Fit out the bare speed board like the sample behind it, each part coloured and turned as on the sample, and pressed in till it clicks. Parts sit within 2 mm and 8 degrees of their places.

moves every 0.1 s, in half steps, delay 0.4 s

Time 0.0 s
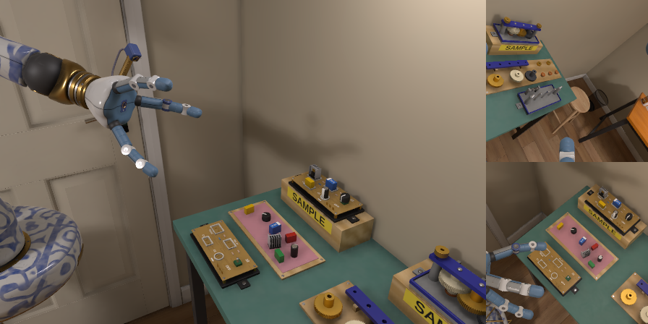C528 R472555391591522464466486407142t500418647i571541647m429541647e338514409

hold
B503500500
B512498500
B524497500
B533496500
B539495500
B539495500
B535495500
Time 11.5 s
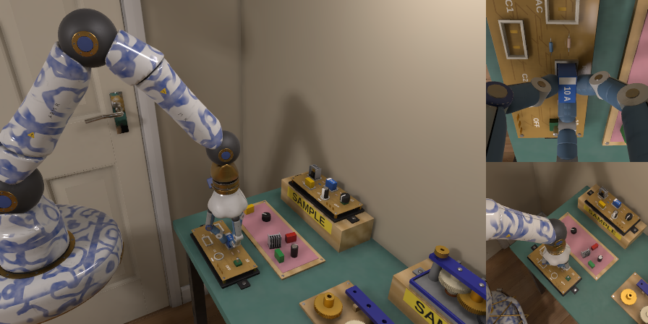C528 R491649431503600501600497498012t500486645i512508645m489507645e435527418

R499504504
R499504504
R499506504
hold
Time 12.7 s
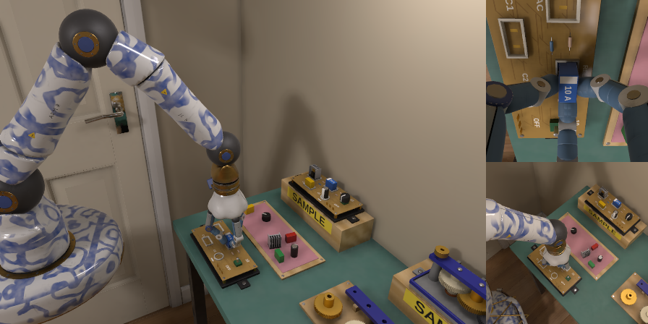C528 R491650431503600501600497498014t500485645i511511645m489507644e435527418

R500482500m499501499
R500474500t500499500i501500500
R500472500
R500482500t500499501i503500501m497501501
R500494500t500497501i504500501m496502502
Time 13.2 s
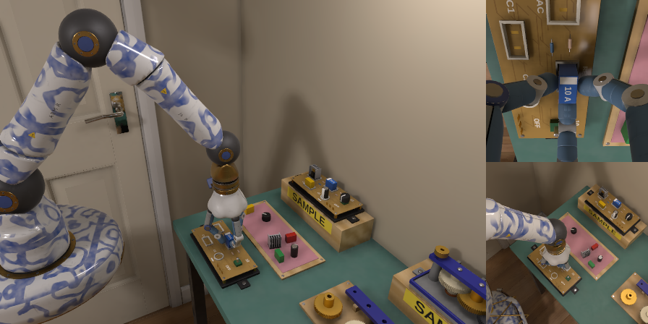C528 R491649431503600501600497498018t500482645i513512645m487508644e435527418

Rt500497501i505500501m495502502
Rt500497501m496502502
Rt500500501i500498501m499500502
Rt500503501i498498501m502499501
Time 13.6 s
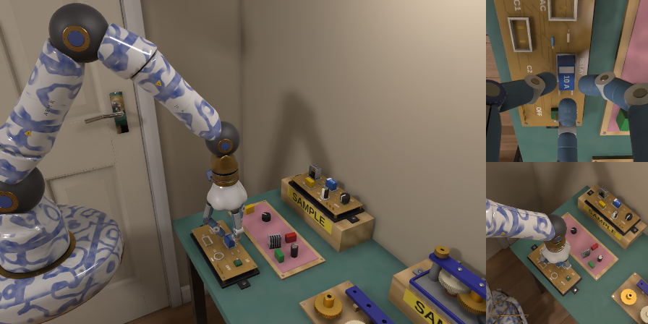C528 R491644431503600501600497498021t500481645i515512645m486509643e432525417

Ri497498501
R499502502499500502500t500505500i496497500m504498500
Rt500505500i495497500m504498500
R499500502t500505500i495497500m504498500
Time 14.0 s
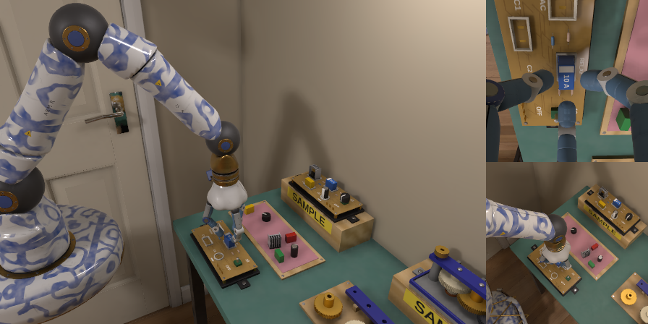C528 R491644431503600501600497498028t500478646i519511646m481511646e432525417

R497500501499500502500t500505500i495497500m504497500
Rt500505500i495497500m504497500
R499502502t500505500i495497500m504497500
R499500502499500502500t500505500i495497500m505498500
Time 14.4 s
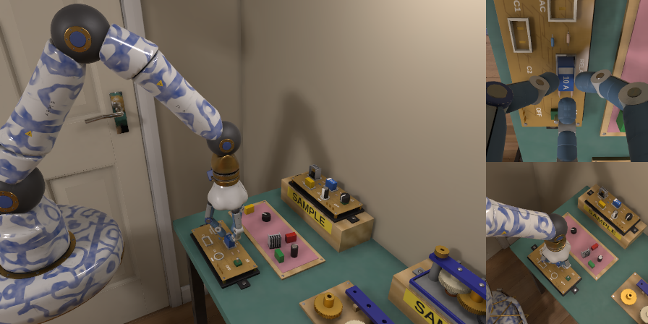C528 R491644431502600501600498498017t500484647i514508647m485509647e432525418

R499500502t500505500i495497500m505498500
R499500502t500505500i495497500m505497500
R499500502i496498499m505497500
R499504502t500505498i493496496m506496497
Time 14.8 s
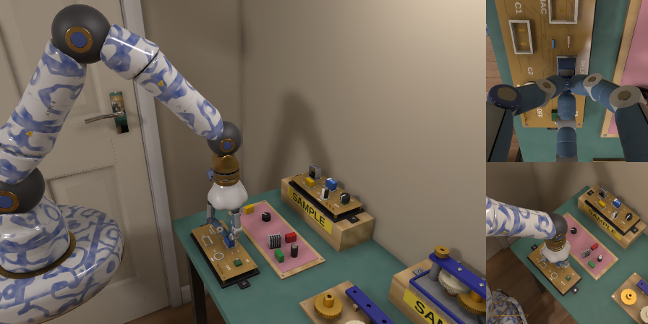C528 R491644432501600500600499498005t500490647i509505647m490506647e432526418

R499508502t500506497
R500512500499500502500
R500518500t500510495i488493493m511494493
R500524500t500519489i477486483m522487484
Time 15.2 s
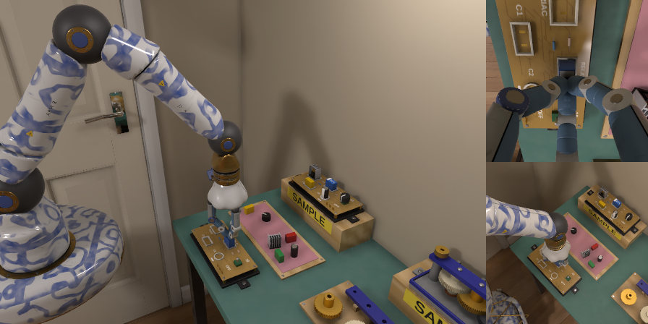C528 R491644432501600500600499498000t500493648i506504648m493504648e433526418

R500530500t500527482i468481472m531482473
R499532497t500526482i469481472m531482473
R498532499
hold
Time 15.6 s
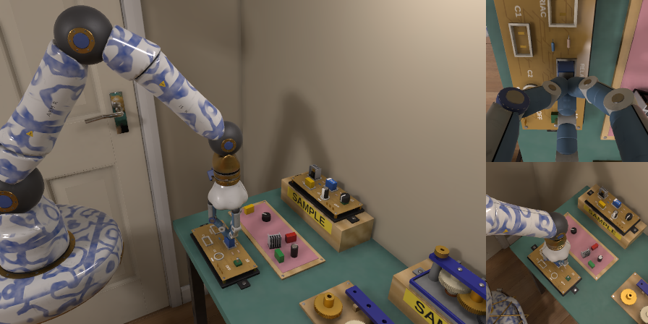C528 R491645432500600500600500498000t500494647i505504647m493504647e433526419

hold
R498524499
R498514499
R498504499
R498496499
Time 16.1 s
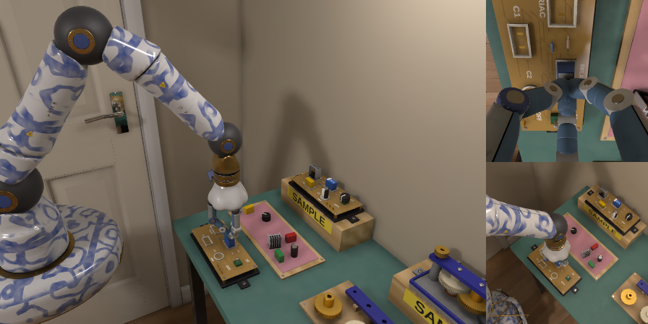C528 R491645432501600500600499498000t500495646i505504646m494504646e434526419

R499494497
hold
hold
hold
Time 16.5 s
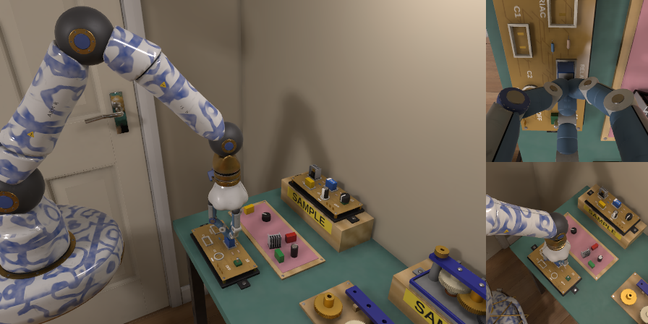C528 R491645432500600500600500498000t500495646i504504646m494504646e433526419

R500498500t500522485i472483476m527484477
R501496504500502500500t500507493i488491489m513492489
R507492524500508500500t500489499i507503498m494503498
R515492548500516500500t500484500i514508500m487508500
R528496582500528500500
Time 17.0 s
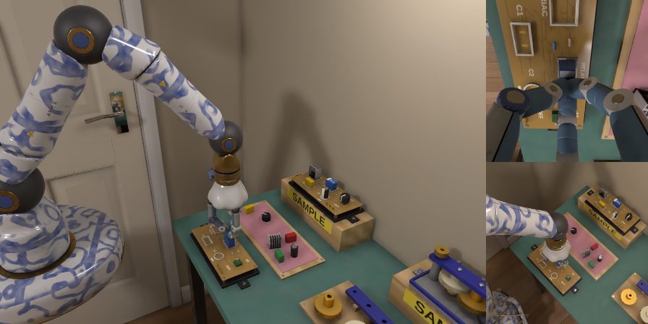C528 R491645432500600500600500498000t500495646i505504647m494504646e433526418

R537500611500540500500
R542506623501544498500i504502501m496502501
R540508620501542498500i501500500m499500500
R530508595501534498500
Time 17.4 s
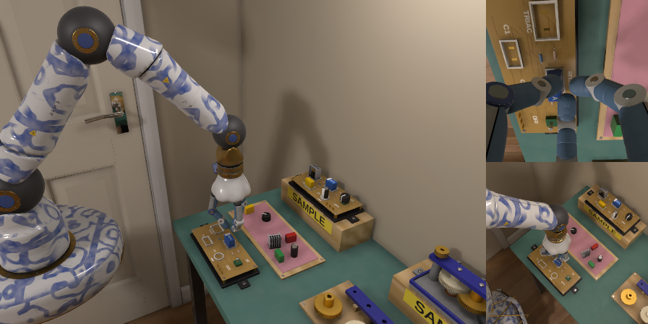C528 R493643439500600500599500489015t500483646i512508645m487507645e433527421

R519508566501524498500
R510504533
hold
hold
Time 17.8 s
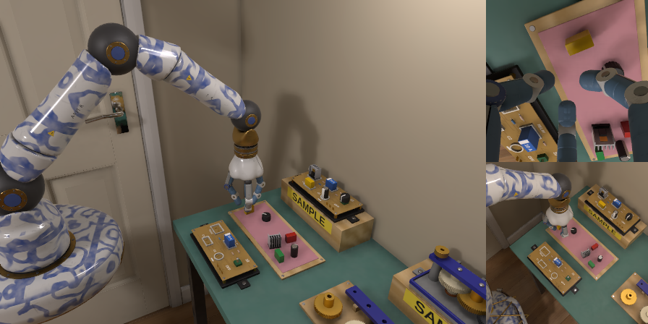C528 R502644464499600499592500460027t500479646i518511646m481511646e439536435

hold
R501506498
R503514499500502500500
R503526499
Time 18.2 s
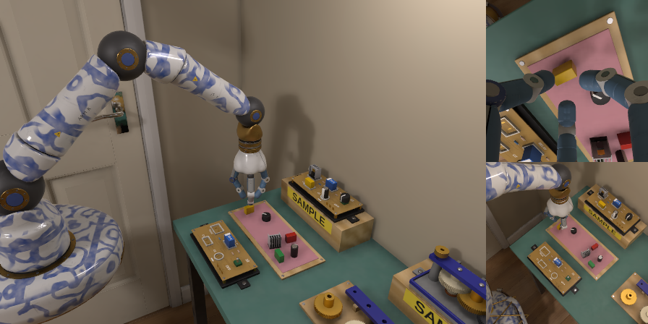C528 R504645471500600500588500453027t500479646i518511646m482511646e441540440

R500532500
R498530499
R500522500
R500512500
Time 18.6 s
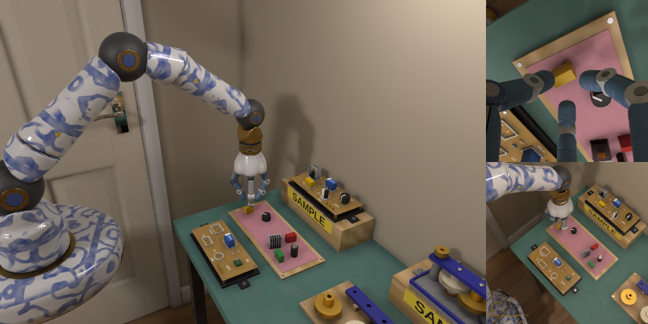C528 R504647470500600500588500452027t500479646i518511646m482511646e441541441

hold
hold
hold
Rt500504500i496498500m503498500
